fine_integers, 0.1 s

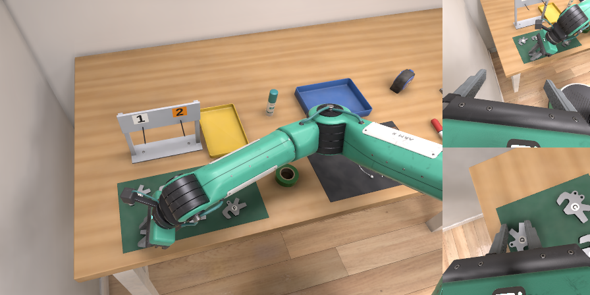R 649 97 16, 38 35 -86, 68 -73 0, 31. L 598 324 256, 41 -62 -67, -89 -45 -13, 110. Camera 361 203 735, 35 -47 -81, -78 -63 3
64914,9693,1566,-26565,-10428,-7323,3107,59804,32419,25550,21869,-14300,10616,11000

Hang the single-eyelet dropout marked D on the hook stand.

64974,9569,2564,-26501,-10809,-7042,2108,59811,32424,25544,21873,-14312,10624,11000
